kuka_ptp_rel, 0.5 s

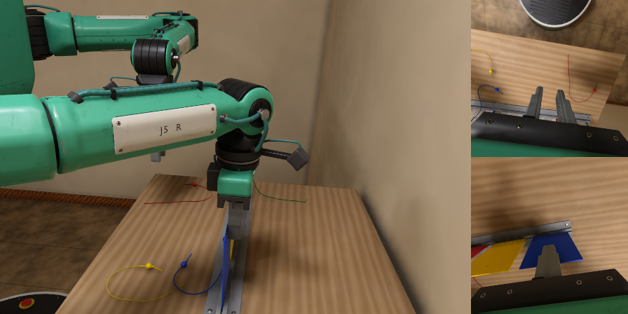R joints 84 26 -86 75 85 -89 -135, 699 -139 132, 0 0 -100, 7 -100 0, 0. L joints 93 31 -95 115 91 -86 87, 488 73 164, 0 0 -100, -5 100 0, 24. Torso joints 625. Camera 769 -623 465, -14 91 -38, 99 17 4

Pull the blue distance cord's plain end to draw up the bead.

R: PTP_REL {A1 0.37, A2 -0.46, A3 -1.57, A4 0.82, A5 -9.45, A6 9.92, A7 2.42}
L: PTP_REL {A1 -0.12, A2 0.00, A3 -0.09, A4 -0.02, A5 -0.15, A6 0.10, A7 -0.01}
SET_torso({t1 1.4})
